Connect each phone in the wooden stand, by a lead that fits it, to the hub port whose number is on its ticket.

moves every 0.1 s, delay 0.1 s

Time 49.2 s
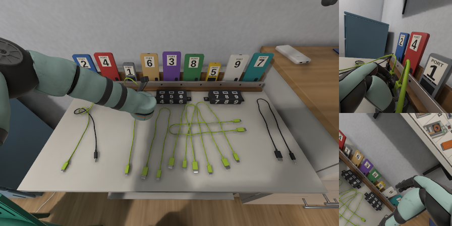C551 R547510314500600500499500600081t513490603i518589604m503590605e605501261 L454599362498551586600504500005t518473590i515449591m506462553e435530295 E500533

hold
hold
hold
hold
hold
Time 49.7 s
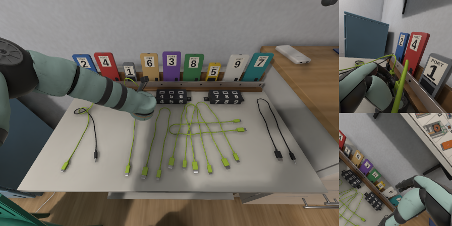C551 R547510314500600500499500600081t513490603i518589604m503590605e605501261 L454599362498551586600504500005t518473590i515449591m506462553e435530295 E500533

hold
hold
hold
hold
hold
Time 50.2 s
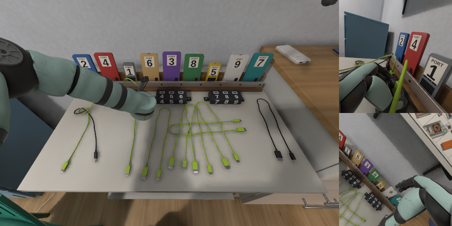C551 R547510314500600500499500600081t513490603i518589604m503590605e605501261 L454599362498551586600504500005t518473590i515449591m506462553e435530295 E500533

L499500500t499489495i502510495
Lt500498499i500502499e504499500
L500501501t500501500i500499500
L500500499t500502500i500498500
L499497488499500500500t500503501i500498500e502494499
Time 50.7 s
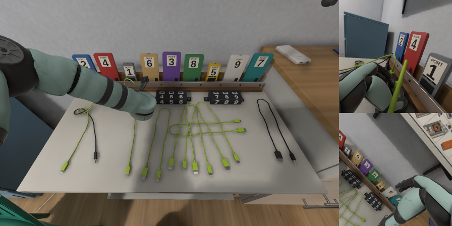C551 R547510314500600500499500600081t513490603i518589604m503590605e605501261 L454600362498552585600504499006t518474590i515448591m506462553e436529294 E500533

L499492477497500500500t500503501i500497500e501483496
L497486467488500501500t498504500i499495500m500501503e491475492
L494480461480500502500m500500505
L489479460475500502500t497502500m500500505
L484481461473500502500m500500505e470477484
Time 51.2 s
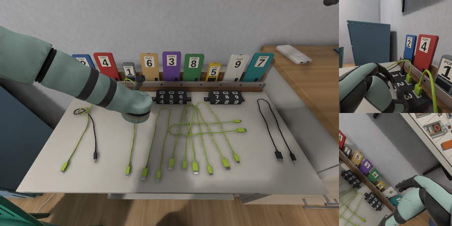C551 R547510314500600500499500600081t513490603i518589604m503590605e605501260 L453595348498565576600506498013t516479590i514443591m506463555e432517290 E500533

L481482463472500502500i500499500m500500504
L479483464472500502500m500501504
L479484464472500501500
L479486464472500501500
L478493464472501502500
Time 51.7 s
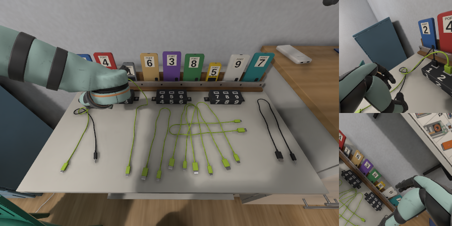C551 R547510314500600500499500600081t513490603i518589604m503590605e606501260 L442586324496595530600506493014t515479590i514442591m506464562e417504279 E500533

L478501464472501502500
L479508464472501501500
L479512464472500501500e489509500
L478515464472500501500e486516503
L478516464472501501500e485519504
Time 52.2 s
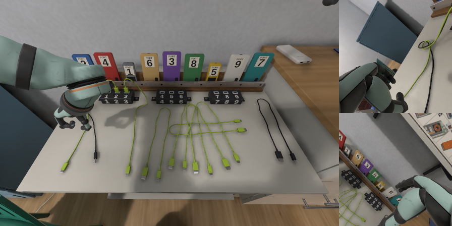C551 R547510314500600500499500600081t513490603i518589604m503590605e606501260 L430589303493598479599504489014t515479590i514442591m506464562e409503274 E500533

L480516465474501501500e487520505
L482517469477500500500e491520506
L486517476485500500500e493517505
L491515483493500500500e492515503
L496508490
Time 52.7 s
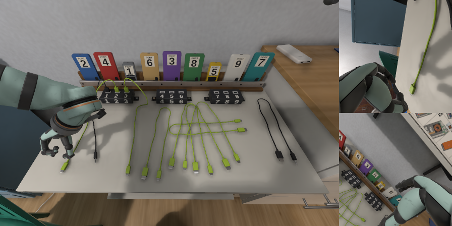C551 R547510314500600500499500600081t513490603i518589604m503590605e606501260 L421598286493582443599500487014t515479590i514442591m506464562e402512275 E500533

L499502496
hold
L500499500
L500501500t500499500i500501500
L499509499500498501500t500497500i500502500
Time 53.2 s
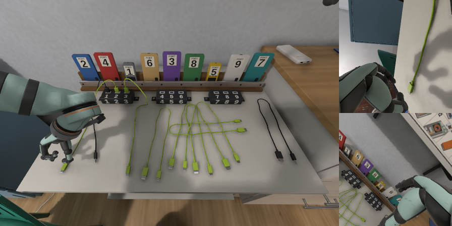C551 R547510314500600500499500600081t513490603i518589604m503590605e606501260 L420600285493582443599500487014t515479590i514442591m506464562e400515276 E500533

L499518498501496501500t500499500
L500519499t500498499
L500514499500499500500t499500500
L500507499t500501500
hold
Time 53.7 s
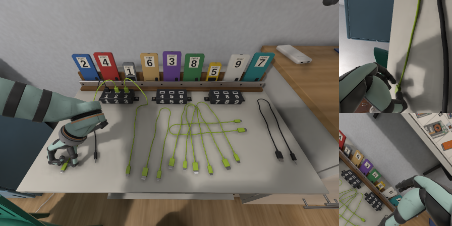C551 R547510314500600500499500600081t513490603i518589604m503590605e606501260 L420609285494582442600501491011t514477590i514444591m506464562e401521279 E500533

Li500500501
hold
Lt500499501i500502501
Lt501496501i501504501
Li501505500
Lt501496500i501505500
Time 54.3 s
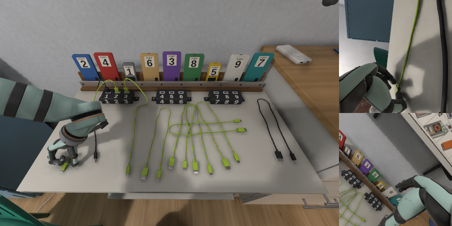C551 R547510314500600500499500600081t513490603i518589604m503590605e606501260 L420609285494582443600501491009t514476591i515445592m506464562e401521279 E500533

Li500505500
Li500505500
Lt500498500i500505500
Lt500498500i500505500
Lt500501499i500501499
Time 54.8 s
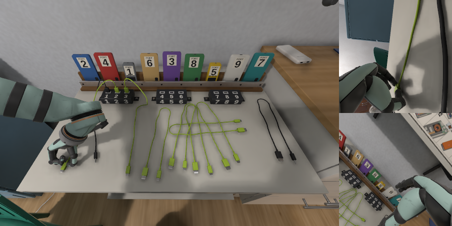C551 R547510314500600500499500600081t513490603i518589604m503590605e606501260 L420609285494582443600501491003t514473590i515450592m506464562e401521279 E500533

Lt501497498i501505498m500500498
Lt502492496i502508496m500500497
Lt502491496i502509496
L500498499t501490496i501510496m500500497
L500487499502501499500m500500497
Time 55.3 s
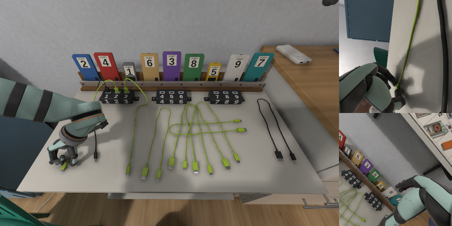C551 R547510314500600500499500600081t513490603i518589604m503590605e606501261 L420609285494582443600501491002t515472590i516451591m506464559e401521279 E500533

L500473501505501498500t501492496i502508496
L498462510510503495500t501493497m500500497
L497457519516504493500t501491496i502508495
L496456525519505492500i501509495m500500497
L495458528520506492500t501490495
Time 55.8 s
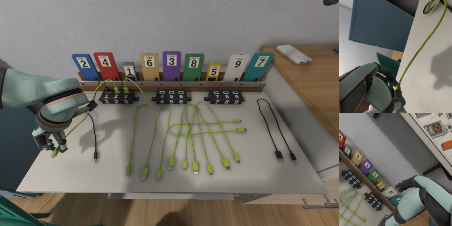C551 R547510314500600500499500600081t513490603i518589604m503590605e606501260 L419592292500592460599494485002t515472590i516452592m506464555e395511269 E500533

L495459530521506493500i501510494m500499498e481496472
L495459530521506494500e482502476
L495459531521507495500e484503479
L495460532522507495500e489502483
L495468536522506495500
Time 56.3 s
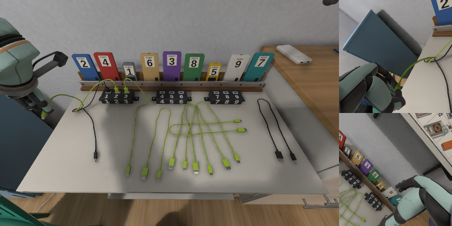C551 R547510314500600500499500600081t513490603i518589604m503590605e606501260 L417570310510600498595490470002t515472590i515452592m506463553e384508252 E500533

L495475541523506495500
L495483545523506496500
L495489547522505497500
L496491548521500498500
L497492549519493500500e516497525
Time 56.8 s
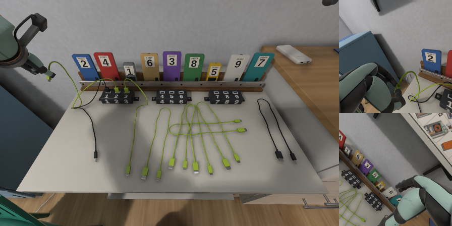C551 R547510314500600500499500600081t513490603i518589604m503590605e606501260 L414560335518592536591498459002t515472590i515452592m506463553e381511250 E500533

L497492549517487500500e524495533
L498492549517484500500e527500537
L499496549517483499500e532503540
L499502548517483498500e533510540
L500509543515486498500
